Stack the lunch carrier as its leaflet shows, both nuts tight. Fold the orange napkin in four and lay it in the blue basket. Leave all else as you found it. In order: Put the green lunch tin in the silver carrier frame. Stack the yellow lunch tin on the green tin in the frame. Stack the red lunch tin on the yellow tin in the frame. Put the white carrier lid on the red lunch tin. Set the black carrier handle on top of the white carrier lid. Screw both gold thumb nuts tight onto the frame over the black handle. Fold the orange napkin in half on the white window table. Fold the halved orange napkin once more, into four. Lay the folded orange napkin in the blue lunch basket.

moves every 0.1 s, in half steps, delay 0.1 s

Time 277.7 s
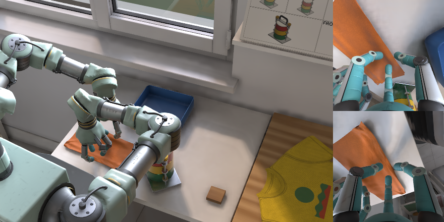C545 R423794493500600501400501494031t500477647i520512646m480512647e485733460 L436793518499600499545501589030t500523647i520488647m480489647e371705521

R500534496 L497536492
R499518497 L500520496
hold
hold
R501504498500500500500
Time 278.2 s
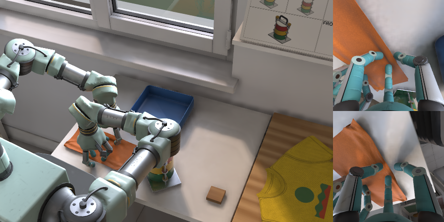C545 R423799493501600502400501494030t500477646i520512646m480511646e485738459 L435799516499600499544501590029t500523646i520489646m481489646e372709521

hold
Rt500504500i497498500m504499500 Lt500496500i497501500m503501500
Rm504498500 Li496502500m504502500
Rt500504500i496498500m504498500 Lt500495500
Rt500504500i496498500m504498500 Lt500495500i497502500m503503500
R500502496t500504500m504499500 Li497503500m503503500
Rt500504500i496498500m504499500 Lt500496500i497503500m503503500
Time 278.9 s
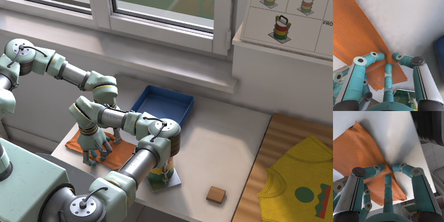C545 R423799493501600502400501494020t500482646i516509646m484508646e485738459 L435799516499600499544501590020t500517646i516490646m485490646e373710521

R500504496t500504500i496498500m505499500 Lt500496500i497503500m503503500
Rt500504500i496498500m505499500 Lt500496500i497503500m503503500
Rt500505500i496498500m505499500 L497502501t500496500i497503500m503504500
Rt500505500i496498500m505499500 Lt500496500i497503500m503504500
Rt500505500i496497500m505499500 Lt500496500i497503500m503504500
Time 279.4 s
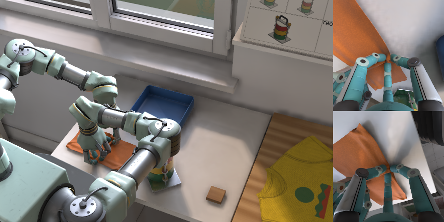C545 R423799493501600503400501494010t500487647i510506646m487505647e485738459 L435799516499600498544502590011t500511646i512492646m489491646e372710521

Rt500499500i496497500m506499500 L499504502t500495500i497504500m503505500
R499504493t500499500i496497500m506499500 Lt500495500i497504500m503505500
Ri495497500m504500500 Lt500495500i496504500m498503500
Ri495497500m502502500 L499504502t500494500i501502500
Ri494497499m502503499 Lt500496499i499503499m501503499
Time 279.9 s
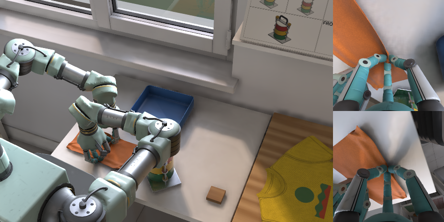C545 R423799493501600503400501494004t500488647i506503647m489502648e485738459 L435799516499600498544502590004t500506647i509492647m491492647e372709521

Rt500505498i493497496m509499496 L500502500t500491494i489510493m513509493
Rt500513493i484491488m520493489 Lt500484489i479516485m523515485
Rt500520489i476486480m529488481 Lt500478485i473519479m528518479
R500502496t500520488i474486478m531487479 L500504500i474518479
hold
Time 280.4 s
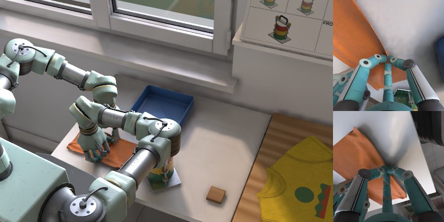C545 R423799493500600502400501494000t500491646i503501646m489501647e485738459 L435799516499600499544502590002t500505647i508492647m491493647e372709521

hold
R500504496
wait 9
R500484496501500498500 L501484498500500500500
R500464496 L501464498497500501500
R501448498502500496500 L499448497496500503500
R501446498 L497446496496500503500
R499462497501498498500 L498462495
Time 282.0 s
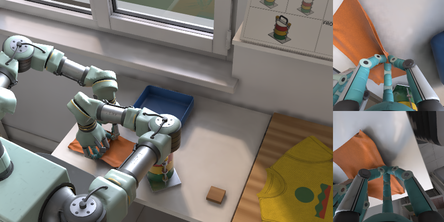C545 R423792493502600503400502494000t500491646i503501646m489501647e485732460 L435792516498600497544504590002t500505647i508493647m492493646e371705521

hold
L501494498
hold
hold
hold
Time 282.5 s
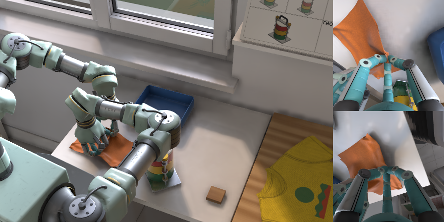C545 R423790493502600503400503493000t500491646i503501646m489501647e485731460 L435790516498600496544504590002t500505647i508493647m492493646e371704521

hold
R498498499
R498498499
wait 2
R499462497 L499462497
R499426497 L499426497
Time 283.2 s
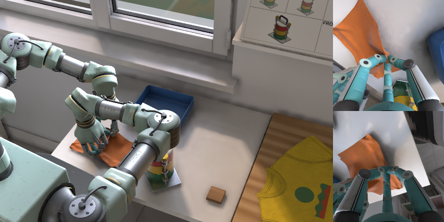C545 R423789493502600503400503493000t500491646i503501646m489501647e484730461 L435789516498600496544505590002t500505647i508493647m492493646e371703521

R503396499501498498500 L502396501500498500500
R508392502501494498500 L503392504498492499500
R525398512498482495500 L512398517498482495500
R542412523497472492500 L519412529497470492500
R557430530496464489500 L524432538496464489500
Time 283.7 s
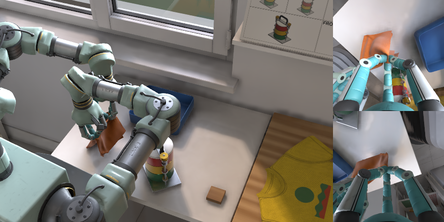C545 R426768494504600503401505486000t500491645i503501646m489501647e485716461 L436768518500600495538504592002t500505647i508493647m492493646e368692518

R562448532496460489500m530488478 L526448542497460488500
R564460533497458488500 L525460541497458488500
R561466534497458488500 L525466539499458488500
R561470534500458487500 L526470537500458487500
R562474537500458487500 L525474536502458487500
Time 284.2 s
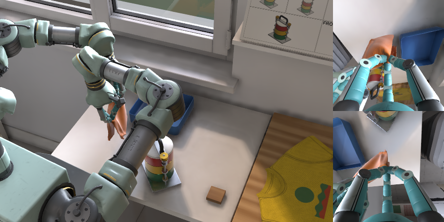C545 R441757503513599503413513453000t500492645i503501646m489501647e487699456 L443757529512599495504504600001t500505647i508492647m493493646e367690518

R564478538502456487500 L525478535502458487500
R563480540502458487500 L525480535502458487500
R563484540503458488500 L527484531503458486500
R560486541504458487500 L525488530504458487500
R562490541506456487500 L525490530506458487500
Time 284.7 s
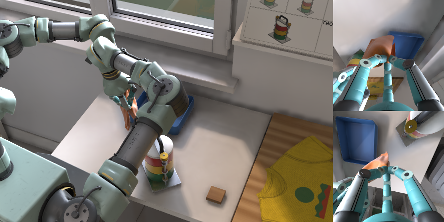C545 R456753513521597510435521427000t500492645i503501646m489501647e489693453 L450753538523597503471504596001t500505647i507492647m493493646e368690518

R561492543506458487500 L526492528506458487500
R561496543505458489500 L527496527506458487500
R560498545508458488500 L530498526507458490500
R560500545508458488500 L531500524507458490500
R560502545510458489500 L532502522509458491500
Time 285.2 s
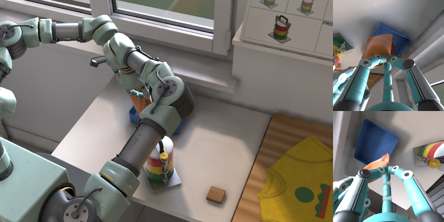C545 R470753524524594523465530411000t500492645i503501646m489501647e493693451 L456753545528595516441504581001t500505647i507492647m493493646e372691517

R560502547509458491500 L530502521510458489500
R557502548509458491500 L532502522512458490500
R556502550511458492500 L532502522511458492500
R556502550511458492500 L535504519511458492500
R556504550512458495500 L535502519511458492500
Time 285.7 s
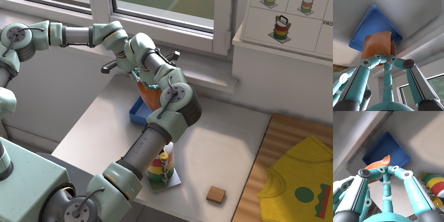C545 R482754535521591535495537407000t500492645i503501646m489501647e497697449 L463754550527591531420503560001t500505647i507492647m493493646e378692515

R551502547512460495500 L534502517512460495500
R533502532509474495500 L522500511509474495500
hold
R502496501503496499500
R496496498
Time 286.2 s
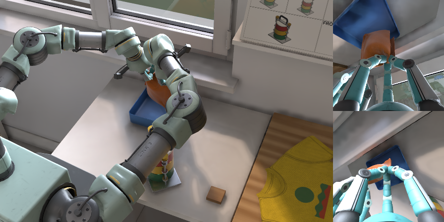C545 R491755543515588544516542411000t500492645i503502646m489501647e500702449 L469755554523588542409504542001t500505647i507492647m493493646e387693512

R497498496500500500500
hold
hold
L496498498500498500500
R496496498
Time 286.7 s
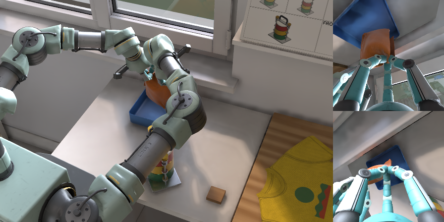C545 R491755543515588545516542411000t500492645i503502646m489501647e500702448 L469755554523588542409504542001t500505647i507492647m493493646e387693512

L496498498
hold
hold
R509508522508500497500 L507510521508500497500
R518524545516500494500 L518524545514500494500
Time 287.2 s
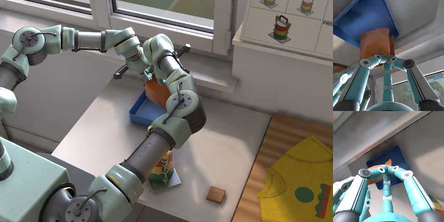C545 R491755544516588546516543411000t500492645i503502646m489501647e500703449 L469755555523587543409504541001t500505647i507492647m493493646e387693512

R523544553517500493500 L522544555517500493500
R517556542514500494500 L517556544514500494500e524552501
R503558508 L502560505
R487556472503500499500 L487556472503500499500
R478552445497500501500 L475552446496500503500
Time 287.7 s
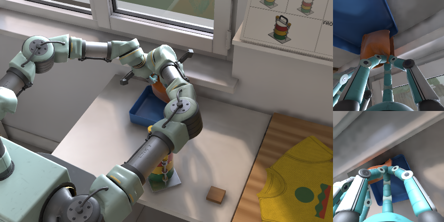C545 R494767551519583553518550415000t500492645i503502646m489501647e500712450 L472767561526582550409503542001t500505647i507492647m493493646e390701513

R473550436492500503500 L473550438492500503500
R475556441487500505500 L473554442487500505500
R478562449483500507500 L475562450483500507500
R480564459480500508500 L480564459480500508500
R484562465480500508500 L484562463480500508500
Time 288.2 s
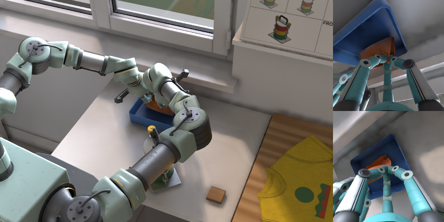C545 R489779539516587546516544411000t500492645i503502646m489501647e504716447 L467780550523587543409503542001t500505647i507492647m493493646e387704515

R485552471482500509500 L488552470483500507500
R490540475486500506500 L489542477486500506500
R493524483491500505500 L492524485
hold
hold
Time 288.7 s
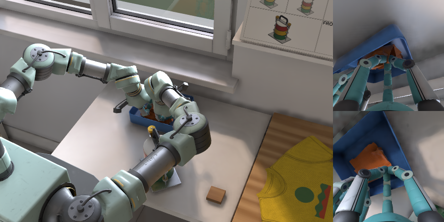C545 R487790534511593536514534407000t500492645i503502646m489501647e504721447 L464790544519592533409504541001t500505647i507492647m493493646e388711515

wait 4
R496496498
hold
hold
hold
R503472508506498496500 L502474505505500498500
R506450516512498495500 L506450514512500495500
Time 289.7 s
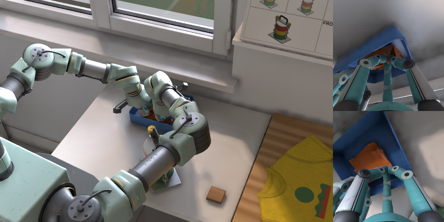C545 R487790534511593536514534407000t500492645i503502646m489501647e504720447 L464790544519592533409504541001t500505647i507492647m493493646e387710515

R508432524517500493500 L509432522517500493500
R510432525517500493500 L509432527518500491500
R512436530517500493500 L511436532517500493500
R516446537517500493500 L513446537516500494500
R516464541512500495500 L517462539512500495500
